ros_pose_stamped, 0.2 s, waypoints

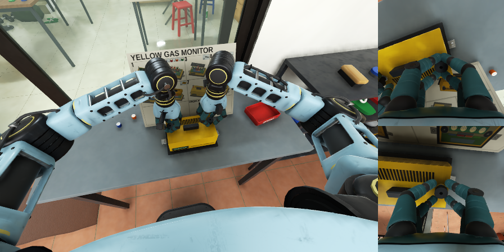R 434 -157 103, 0 0 -100, 9 -100 0, 14, tips 19 -15 131, 19 15 131, -19 15 131, -19 -15 131. L 433 -2 102, 0 0 -100, 32 95 0, 0, tips 19 5 131, 19 -6 131, -19 -5 131, -19 6 130. Base. Head -11 56. Camera 124 -14 551, 55 -11 -83, -19 -98 0
right_pose: {position: {x: 0.4336, y: -0.1571, z: 0.1029}, orientation: {x: 0.999, y: 0.043, z: 0.000, w: 0.000}}
right_gripper: {position: 0.0138}
right_thumb: {thumb_x: 0.0189, thumb_y: -0.0151, thumb_z: 0.1306}
right_index: {index_x: 0.0186, index_y: 0.0149, index_z: 0.1310}
right_middle: {middle_x: -0.0186, middle_y: 0.0151, middle_z: 0.1309}
right_ring: {ring_x: -0.0186, ring_y: -0.0152, ring_z: 0.1312}
left_pose: {position: {x: 0.4332, y: -0.0018, z: 0.1023}, orientation: {x: -0.162, y: -0.987, z: -0.002, w: 0.001}}
left_gripper: {position: 0.0000}
left_thumb: {thumb_x: 0.0191, thumb_y: 0.0053, thumb_z: 0.1311}
left_index: {index_x: 0.0186, index_y: -0.0056, index_z: 0.1310}
left_middle: {middle_x: -0.0186, middle_y: -0.0054, middle_z: 0.1312}
left_ring: {ring_x: -0.0186, ring_y: 0.0056, ring_z: 0.1301}
base: {forward: 0.0000, left: 0.0000, turn_left: 0.000}
head: {pan: -0.191, tilt: 0.978}

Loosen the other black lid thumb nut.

right_pose: {position: {x: 0.4339, y: -0.1566, z: 0.1033}, orientation: {x: 0.994, y: -0.110, z: 0.000, w: 0.000}}
right_index: {index_x: 0.0186, index_y: 0.0150, index_z: 0.1309}
right_middle: {middle_x: -0.0186, middle_y: 0.0150, middle_z: 0.1309}
right_ring: {ring_x: -0.0186, ring_y: -0.0153, ring_z: 0.1312}
left_pose: {position: {x: 0.4323, y: -0.0022, z: 0.1027}, orientation: {x: -0.010, y: -1.000, z: -0.002, w: 0.002}}
left_thumb: {thumb_x: 0.0188, thumb_y: -0.0054, thumb_z: 0.1260}
left_index: {index_x: 0.0186, index_y: 0.0105, index_z: 0.1226}
left_middle: {middle_x: -0.0186, middle_y: 0.0110, middle_z: 0.1228}
left_ring: {ring_x: -0.0186, ring_y: -0.0078, ring_z: 0.1229}
base: {forward: 0.0000, left: -0.0001, turn_left: 0.000}
